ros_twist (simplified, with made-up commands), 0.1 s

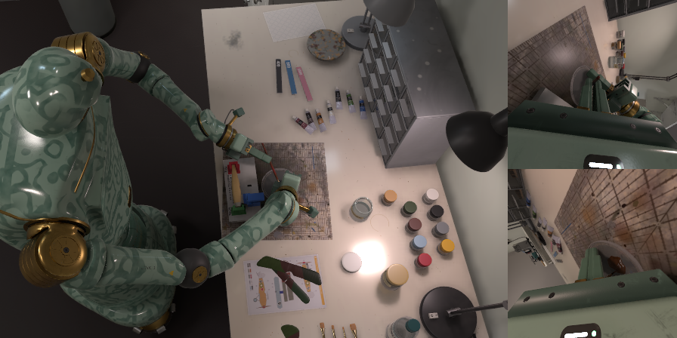R 612 79 17, 27 69 -67, -24 -62 -74, 0. L 533 129 69, 84 -32 -44, 24 -52 82, 4. Base. Camera 422 -522 1354, 5 43 -90, 100 -6 3

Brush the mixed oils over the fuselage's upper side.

right_twist: {linear: {x: 0.000, y: 0.000, z: 0.000}, angular: {x: 0.00, y: 0.00, z: 0.00}}
right_gripper: {position: 0.000}
left_twist: {linear: {x: 0.052, y: -0.005, z: 0.000}, angular: {x: 0.00, y: 0.00, z: 0.00}}
left_gripper: {position: 0.000}
cmd_vel: {linear: {x: 0.000, y: 0.000}, angular: {z: 0.00}}
